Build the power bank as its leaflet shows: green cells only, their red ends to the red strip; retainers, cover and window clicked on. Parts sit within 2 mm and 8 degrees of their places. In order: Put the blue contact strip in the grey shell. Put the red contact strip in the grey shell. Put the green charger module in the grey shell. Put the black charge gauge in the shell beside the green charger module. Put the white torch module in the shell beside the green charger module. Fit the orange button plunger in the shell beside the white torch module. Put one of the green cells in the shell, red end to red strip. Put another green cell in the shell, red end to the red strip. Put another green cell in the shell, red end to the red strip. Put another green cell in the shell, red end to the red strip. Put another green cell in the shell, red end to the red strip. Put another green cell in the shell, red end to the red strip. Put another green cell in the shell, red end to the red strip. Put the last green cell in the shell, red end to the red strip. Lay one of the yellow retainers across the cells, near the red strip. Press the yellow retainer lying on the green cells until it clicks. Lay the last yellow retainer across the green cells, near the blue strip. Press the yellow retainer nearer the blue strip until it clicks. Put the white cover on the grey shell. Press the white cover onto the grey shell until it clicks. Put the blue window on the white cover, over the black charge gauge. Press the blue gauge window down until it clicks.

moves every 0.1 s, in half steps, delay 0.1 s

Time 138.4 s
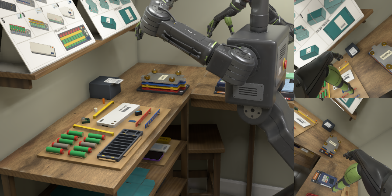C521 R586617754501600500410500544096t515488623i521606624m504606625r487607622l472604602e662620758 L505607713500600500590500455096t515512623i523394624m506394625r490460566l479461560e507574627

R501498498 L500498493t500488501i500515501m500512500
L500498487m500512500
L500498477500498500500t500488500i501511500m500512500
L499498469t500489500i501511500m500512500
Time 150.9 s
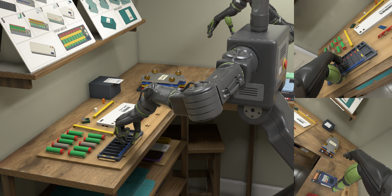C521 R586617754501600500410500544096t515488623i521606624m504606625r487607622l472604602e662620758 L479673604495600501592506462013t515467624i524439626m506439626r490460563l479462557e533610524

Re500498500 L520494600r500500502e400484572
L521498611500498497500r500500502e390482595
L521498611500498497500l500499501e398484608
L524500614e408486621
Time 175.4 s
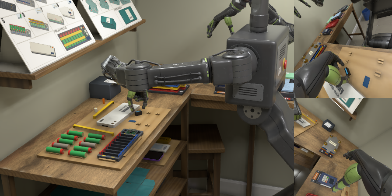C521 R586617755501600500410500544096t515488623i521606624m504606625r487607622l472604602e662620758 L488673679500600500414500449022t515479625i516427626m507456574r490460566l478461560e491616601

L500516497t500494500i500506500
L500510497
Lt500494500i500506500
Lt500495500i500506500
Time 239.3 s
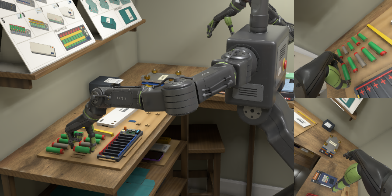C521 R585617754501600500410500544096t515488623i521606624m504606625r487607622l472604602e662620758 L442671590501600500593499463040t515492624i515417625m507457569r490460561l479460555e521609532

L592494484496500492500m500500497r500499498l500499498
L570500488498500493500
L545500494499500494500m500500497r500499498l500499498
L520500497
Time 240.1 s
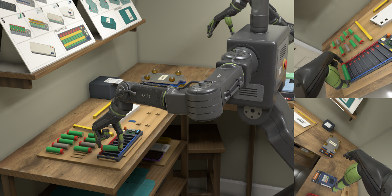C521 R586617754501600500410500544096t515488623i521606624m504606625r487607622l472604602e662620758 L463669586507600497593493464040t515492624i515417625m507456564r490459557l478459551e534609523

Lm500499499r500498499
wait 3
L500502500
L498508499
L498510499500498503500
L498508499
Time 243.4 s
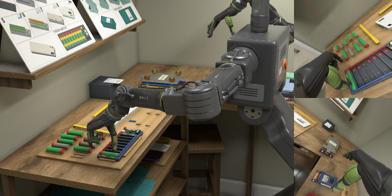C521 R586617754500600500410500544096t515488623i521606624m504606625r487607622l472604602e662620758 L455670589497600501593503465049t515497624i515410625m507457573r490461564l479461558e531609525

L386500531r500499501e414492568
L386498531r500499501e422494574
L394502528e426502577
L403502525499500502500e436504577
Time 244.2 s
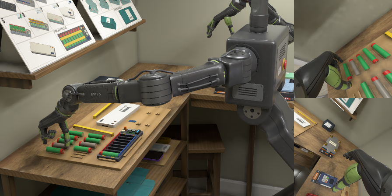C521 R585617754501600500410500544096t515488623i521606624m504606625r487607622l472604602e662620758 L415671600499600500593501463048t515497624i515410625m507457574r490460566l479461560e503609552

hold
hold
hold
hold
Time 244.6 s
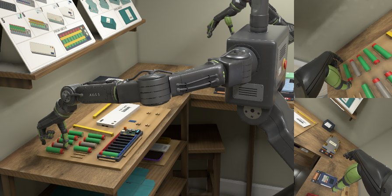C521 R586617754501600500410500544096t515488623i521606624m504606625r487607622l472604602e662620758 L415672600499600501593501463048t515497624i515410625m507457574r490460566l479461560e502610553

L500496497
hold
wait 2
L501508498
L501516498
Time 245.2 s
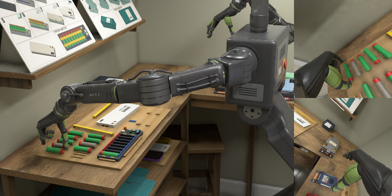C521 R586617754501600500410500544096t515488623i521606624m504606625r487607622l472604602e662620758 L414672599499600501593501463048t515497624i515410625m507457574r490460566l479461560e502610553

L502520501
L502518501t500495500i500505500
L500510500
Lt500495500i500505500
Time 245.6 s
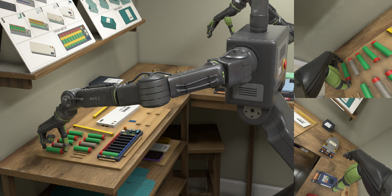C521 R585617754501600500410500544096t515488623i521606624m504606625r487607622l472604602e662620758 L414676599499600501593501463044t515494624i515413625m507457574r490460566l479461560e502611553

Lt500496500i500505500
Lt500498500i500502500
Lt500493500i500507500m500500498r500500499l500500499
Lt501488500i501512500m500500497r500500497l501500497
Lt501487499i501513499m500500497
L503496500500502500500t501486499i501513499m500500497r500500497l501499497
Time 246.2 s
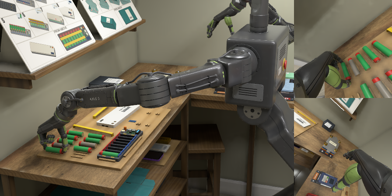C521 R585617754501600500410500544096t515488623i521606624m504606625r487607622l472604602e662620758 L414676599499600501593501463040t515492624i515416626m507457572r490460564l479461558e502611553

L508480499500514500500i501513499m500500497r500500497
L518464496500530500500m500500497r500500497l500500498
L529466495498552499500m500500497r500500497l500500498
L540476493498570499500
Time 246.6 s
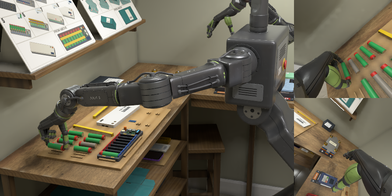C521 R585617754501600500410500544096t515488623i521606624m504606625r487607622l472604602e662620758 L417672599500600500586500449040t515491624i515416625m507457568r490460560l479460555e503611551

L548488493500582497500m500500497r500499497l500499498
L550494493498590499500
L553496493498596499500e488506519
L556498492497598498500m500499498r499499499l500499498e483502530
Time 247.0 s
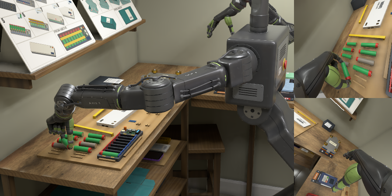C521 R586617754501600500410500544096t515488623i521606624m504606625r487607622l472604602e662620758 L427670597500600498541498409040t515491624i515416625m507457565r491459557l479459552e504613550

L556496492497600498500e477504540
L556498492497600498500e477504543
L557498491497600500500t500487499m500499499r500498499e479500537
L559498492497600500500e488498529
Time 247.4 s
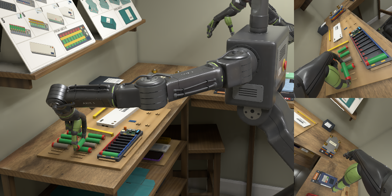C521 R585617754501600500410500544096t515488623i521606624m504606625r487607622l472604602e662620758 L439670596498600497469496405040t515491624i515416625m507455563r490458556l478458551e500614556

L559498492497598500500e489494522
L558502489494600501500e493496512
L558498489496600502500e497492500
L558498489496600502500e506494489
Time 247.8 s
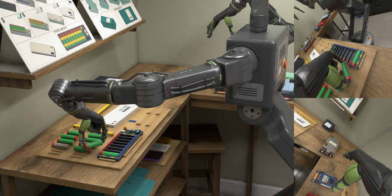C521 R585617754501600500410500544096t515488623i521606624m504606625r487607622l472604602e662620758 L451670594494600498413493451041t515491624i515416625m507455563r490457556l478458551e499613560

L557498488496596502500e508492483
L554500488499594502500e513488477
L546500489499576502500
L530498493500552500500
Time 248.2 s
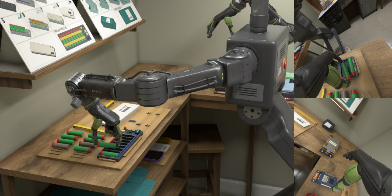C521 R586617754501600500410500544096t515488623i521606624m504606625r487607622l472604602e662620758 L463670592491600502402491518041t515491624i515416625m507455563r490457556l478458551e500611556

L515498496500528500500
hold
L501498498498502499500
hold
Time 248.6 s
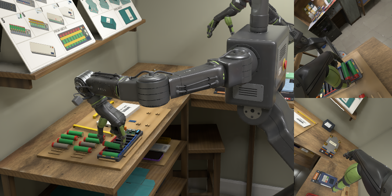C521 R586617754501600500410500544096t515488623i521606624m504606625r487607622l472604602e662620758 L466669591491600504407491536041t515491624i515416625m507455563r490457556l478458551e502611554

hold
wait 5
L500504500
L502508501
L502510501
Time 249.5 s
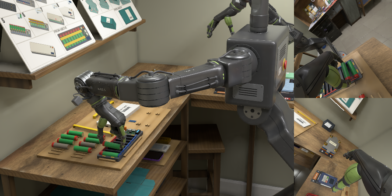C521 R586617754501600500410500544096t515488623i521606624m504606625r487607622l472604602e662620758 L466670591492600503407491536041t515491624i515416625m507455563r490457556l478458551e502611554

L501508498502498501500
L504504498
L504502498498500499500
L501504498496500492500
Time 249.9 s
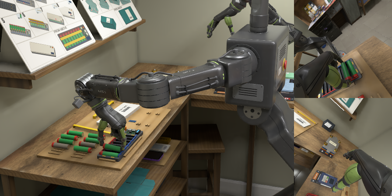C521 R586617754501600500410500544096t515488623i521606624m504606625r487607622l472604602e662620758 L466672591491600504407491535041t515491624i515416625m507455563r490457556l478458551e502612553

L497506500495500484500e481500531
L496506502495500486500
L498504503
hold
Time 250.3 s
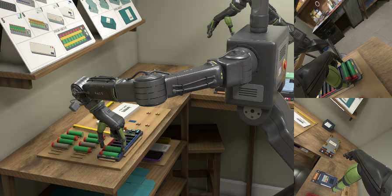C521 R586617754501600500410500544096t515488623i521606624m504606625r487607622l472604602e662620758 L466673591500600500406499535041t515491624i515416625m507455563r490457556l478458551e499612558

L501500498
Le500492500
hold
hold
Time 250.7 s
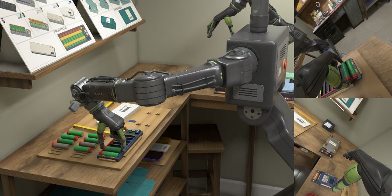C521 R586617754501600500410500544096t515488623i521606624m504606625r487607622l472604602e662620758 L466674591500600500406500535041t515491624i515416625m507455563r490457556l478458551e499611558

Lt501490500i501510500
Lt500497500i500503500
Lt500501500i500499500
Lt500503500i500497500
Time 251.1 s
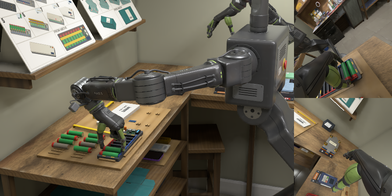C521 R586617754501600500410500544096t515488623i521606624m504606625r487607622l472604602e662620758 L466674592500600500406500535041t515492624i515416626m507455563r490457556l478458551e499611558

Lt500504500i500496500
hold
L500498500500498500500t500503500i500497500m500501502r500501501l500501501
L496490499500486500500t500501500m500501505r500501502
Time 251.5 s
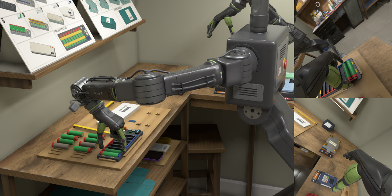C521 R586617754501600500410500544096t515488623i521606624m504606625r487607622l472604602e662620758 L466674592500600500406500535047t515496624i515412626m507455563r490457556l478458551e499611558

L492484501500470500500m500500506r500502506l500501504
L485488504500444500500m500500506r500501504
L477494507500422500500m500500506r500501507l501501506
L472498507500408500500m500501505r500501505
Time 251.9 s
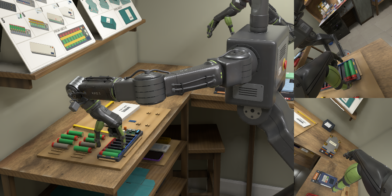C521 R586617754501600500410500544096t515488623i521606624m504606625r487607622l472604602e662620758 L464672592500600500401500513049t515497624i515410626m507455569r490459561l478460554e499611558

L471500508500404500500r500501503l501501504e509502482
L472498507500402500500r500500501e516498469
L471498508499402502500r500500501e523500460
L472498507499402502500e530500450
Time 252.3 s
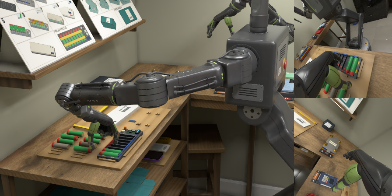C521 R585617754501600500410500544096t515488623i521606624m504606625r487607622l472604602e662620758 L458672594500600500416500445048t515497624i515410626m507456574r490460565l479461559e501612555

L474498508502402501500e538500443
L473498509502402501500e545494441
L473498509500402503500
L473500509499402502500
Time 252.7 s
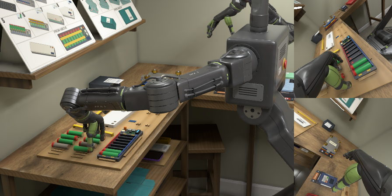C521 R586617754501600500410500544096t515488623i521606624m504606625r487607622l472604602e662620758 L451671596501600500475500403048t515497624i515410626m507457574r490460566l479461560e508612544

L473498509500404503500
L476498509500412503500
L478498509500422503500
L481500508500428500500
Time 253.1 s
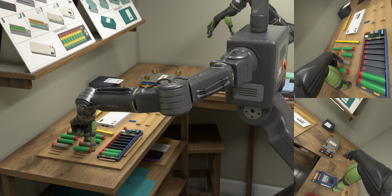C521 R586617754501600500410500544096t515488623i521606624m504606625r487607622l472604602e662620758 L445671597500600500543500410048t515497624i515410626m507457574r490460566l479461560e516611536

L481500508500430500500
L481500508499430502500e492492504
L481496508500440503500e488490509
L486496505500454503500
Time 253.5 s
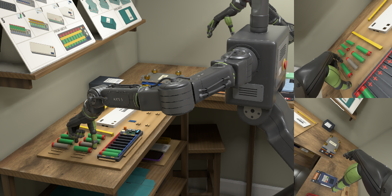C521 R586617754501600500410500544096t515488623i521606624m504606625r487607622l472604602e662620758 L441672599500600500583500444048t515497624i515410626m507457574r490460566l479461560e517609535

L492498501502472501500
hold
hold
hold
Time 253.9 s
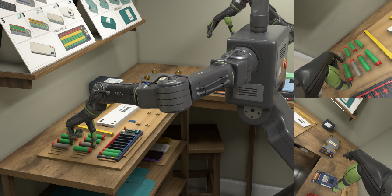C521 R586617754501600500410500544096t515488623i521606624m504606625r487607622l472604602e662620758 L439671599499600501593502464048t515497624i515410626m507457574r490460566l479461560e515609536

hold
L500500500
L500502500
L502500501498500499500
hold
L500498500
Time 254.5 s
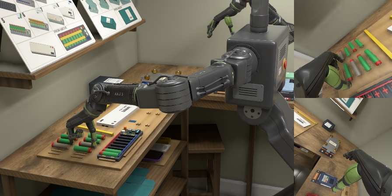C521 R586617754501600500410500544096t515488623i521606624m504606625r487607622l472604602e662620758 L439672599499600500593501463048t515497624i515410626m507457574r490460566l479461560e515609537

hold
L500502500
L500510500
L500516500
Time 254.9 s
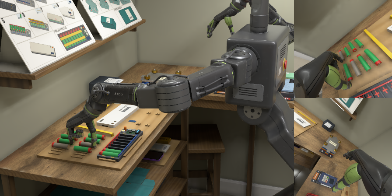C521 R586617754501600500410500544096t515488623i521606624m504606625r487607622l472604602e662620758 L439672599499600500593501463048t515497624i515410626m507457574r490460566l479461560e515609537

L500520500
L502518501t501495500i500504500
hold
Lt500495500i500504500
